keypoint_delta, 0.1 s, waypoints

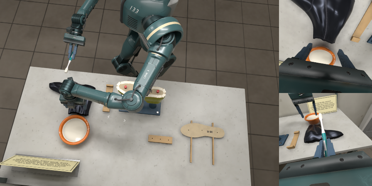R -331 1217 688, -18 41 -90, -98 -10 15, 12. L -281 1228 403, -1 100 -8, 100 1 -7, 85. Base. Camera 1346, 4 93 37, 100 -4 0

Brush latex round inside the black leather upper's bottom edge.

R501501500488499502511501499 L501500500499501499499500499 B500500515
